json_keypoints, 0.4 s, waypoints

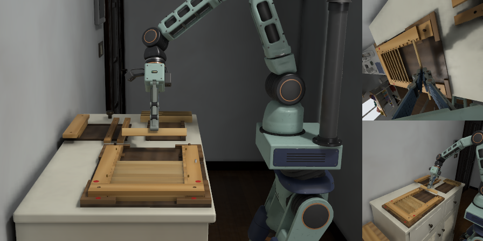R 448 149 84, -1 53 -85, 0 -85 -53, 4. Base. Camera 389 1626 480, -1 -97 -25, -100 1 1
{"arm": {"points": [448.5, 85.0, 185.7, 447.6, 159.1, 90.6, 447.7, 139.0, 77.9]}, "base": [0.0, 0.0, 0.000]}

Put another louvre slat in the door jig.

{"arm": {"points": [453.3, 154.4, 163.8, 453.7, 238.2, 77.5, 453.8, 222.8, 64.7]}, "base": [0.0, 0.1, 0.000]}
